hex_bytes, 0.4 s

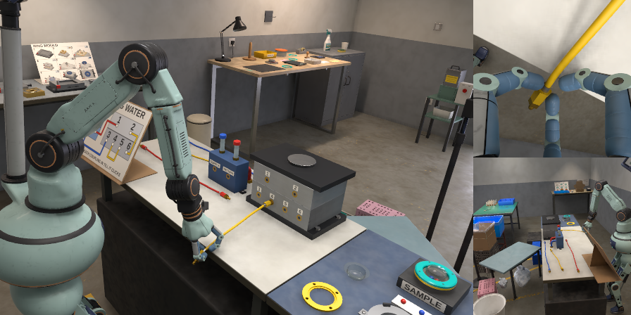R -42 767 996, 29 95 10, 70 -14 -70, 20, tips 0 -19 133, 15 9 132, -15 9 133. Base. Camera 1612, 3 40 91, 100 -7 0

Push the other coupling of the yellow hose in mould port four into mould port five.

800800800800800800E4B8008008007B87D57FB7F680E7F6800800800
